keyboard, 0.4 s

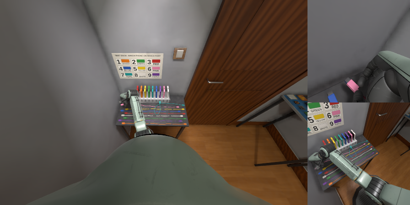R -284 816 553, -19 97 -15, -56 2 83, 2, tips 22 41 129, 24 69 131, 8 53 81, -13 50 72. Base. Camera 1644, 0 82 58, 100 0 0

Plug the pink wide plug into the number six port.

> d47 r47 s34 e9 x2 thumb 1 4 -2 index 1 -4 -2 middle 0 1 -4 ring -1 2 -4
